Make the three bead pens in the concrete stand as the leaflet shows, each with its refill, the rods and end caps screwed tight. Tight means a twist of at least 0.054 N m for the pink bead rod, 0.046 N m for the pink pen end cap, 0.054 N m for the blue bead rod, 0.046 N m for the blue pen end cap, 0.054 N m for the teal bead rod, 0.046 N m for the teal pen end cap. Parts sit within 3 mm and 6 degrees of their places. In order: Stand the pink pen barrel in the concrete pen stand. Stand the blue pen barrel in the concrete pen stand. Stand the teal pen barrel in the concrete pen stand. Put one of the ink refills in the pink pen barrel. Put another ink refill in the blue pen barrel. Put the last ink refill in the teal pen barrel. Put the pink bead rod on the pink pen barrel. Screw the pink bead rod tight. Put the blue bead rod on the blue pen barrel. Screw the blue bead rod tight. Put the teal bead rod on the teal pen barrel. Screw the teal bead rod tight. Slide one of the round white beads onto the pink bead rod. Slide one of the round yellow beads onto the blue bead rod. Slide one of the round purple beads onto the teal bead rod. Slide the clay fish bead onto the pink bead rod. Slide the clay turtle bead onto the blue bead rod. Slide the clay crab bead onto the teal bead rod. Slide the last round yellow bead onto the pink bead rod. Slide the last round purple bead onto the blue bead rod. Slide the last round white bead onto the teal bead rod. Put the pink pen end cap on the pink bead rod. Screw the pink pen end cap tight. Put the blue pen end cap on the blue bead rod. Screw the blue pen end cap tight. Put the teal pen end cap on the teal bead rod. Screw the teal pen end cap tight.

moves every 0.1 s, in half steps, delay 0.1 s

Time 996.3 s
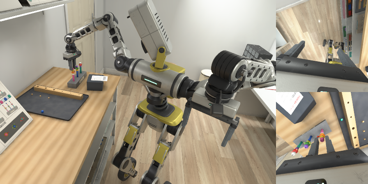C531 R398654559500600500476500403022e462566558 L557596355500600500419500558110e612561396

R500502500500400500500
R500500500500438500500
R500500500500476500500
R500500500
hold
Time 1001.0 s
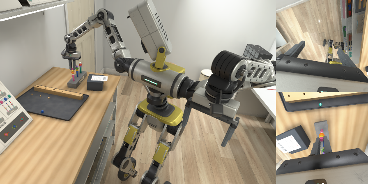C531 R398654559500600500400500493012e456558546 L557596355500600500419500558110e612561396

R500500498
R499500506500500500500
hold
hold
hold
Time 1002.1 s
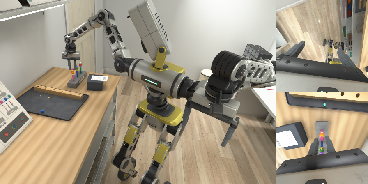C531 R398653559500600500401500489024e457558546 L557596355500600500419500558110e612561396

R497458488
R493460471
R485480444
R479510419500498500500
R476532403
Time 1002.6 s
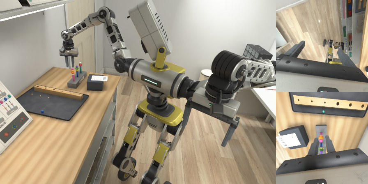C531 R395647548500600500401500489024e456555540 L557596355500600500419500558110e612561396

R474540397
R474540397500498500500e456514469
R474540397e456522477
R472538398
R472538398498498500500
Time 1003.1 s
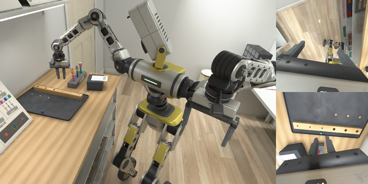C531 R388658521500600501401500487024e444558531 L557596355500600500419500558110e612561396

R474538395
R474540397
R474538397500498500500
R474538397e454540453
R475538399498498502500e459544454
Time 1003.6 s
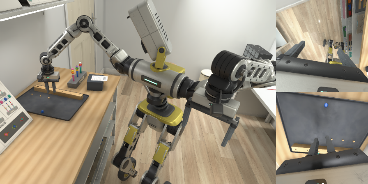C531 R381668493501600501401501486024e431567516 L557596355500600500419500558110e613561396

R474536405498498502500
R477530419
R484522438e479534470
R490512465e486524493
R495504487
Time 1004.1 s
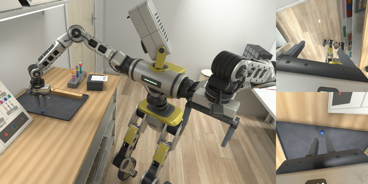C531 R376675474500600501401500485024e424576506 L557596355500600500419500558110e612561396

hold
hold
hold
hold
R502514498
R501528496
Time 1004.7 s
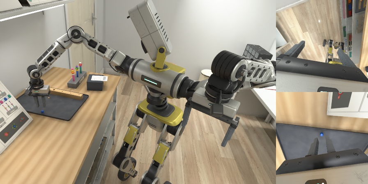C531 R376676474500600500401500485024e424577505 L557596355500600500419500558110e612561396

R502536498
R500536500
R500532500
R500524500
R500512500
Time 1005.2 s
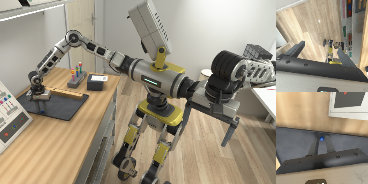C531 R376685473500600500401500485024e422582503 L557596355500600500419500558110e612561396

R500504500
hold
hold
R500500500500500500485
hold
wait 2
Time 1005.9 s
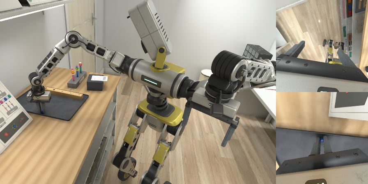C531 R376685473500600500401500485012e421582503 L557596355500600500419500558110e612561396

R502488500
R502468500500500500497
R501448506500496500505
R503438520500488500500
R507440537500478500500
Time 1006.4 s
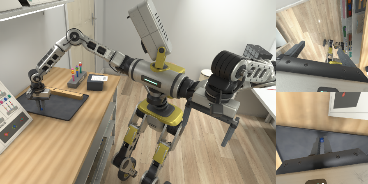C531 R377677474500600500402500483012e424576507 L557596355500600500419500558110e612561396

R512454555500470498500
R515466564502464498500
R516470568502462500500
R516470568500460500500
R518470570500460500500
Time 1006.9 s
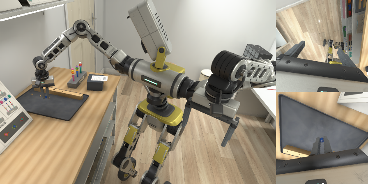C531 R380666490500600500411500454012e431570524 L557596355500600500419500558110e612561396

R518470570502460500500
R516470568502462500500
R514470569502462500500
R514472569500462500500
R516472570500460500500
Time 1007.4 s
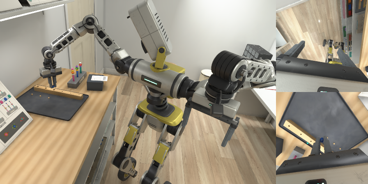C531 R384658508499600500433500425012e441567539 L557596355500600500419500558110e612561396

R518474570502460498500
R516476570502460500500
R515478573502462500500
R515480573500462500500
R517482572500460500500
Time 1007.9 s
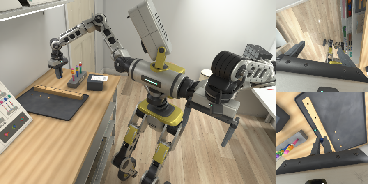C531 R389652527500600500464500407012e451566550 L557596355500600500419500558110e612561396

R517484572502460500500
R517486572502460500500
R515488575500462500500
R517490574500462500500
R517490574502460500500
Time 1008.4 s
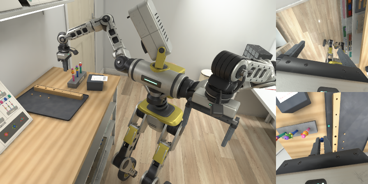C531 R393648546500600500500500400012e461569559 L557596355500600500419500558110e612561396

R517490574502460500500
R517492574500460498500
R517492576500460498500
R515492575500462500500
R514492569500464500500
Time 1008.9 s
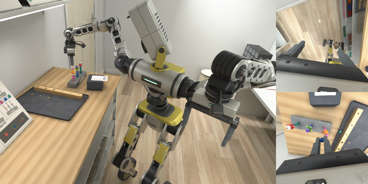C531 R398645568500600499539500408012e468573566 L557596355500600500419500558110e612561396

R512500553502470500500
R507514531502482500500
R503518514
R501510504500498500500
hold
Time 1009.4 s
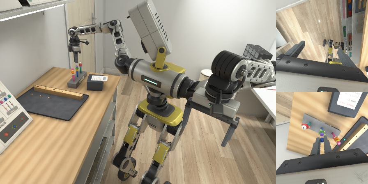C531 R399647576500600500552500414012e469576568 L557596355500600500419500558110e612561396

hold
hold
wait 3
R500512500
R500520500
R500520500
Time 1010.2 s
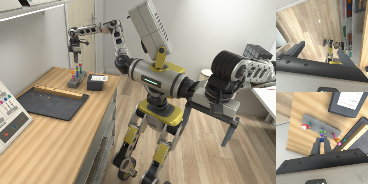C531 R400649576500600500552500415012e469577568 L557596355500600500419500558110e612561396

R500514500
R500512500
R500512500
hold
hold
